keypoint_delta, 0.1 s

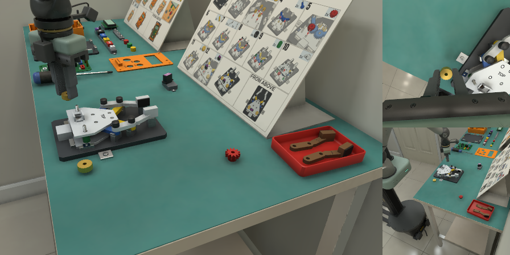R -257 307 643, 0 100 0, 87 0 -50, 23. Camera 363, 1 52 85, 100 -3 0

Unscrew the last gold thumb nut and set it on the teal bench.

R499520502521501490477501509
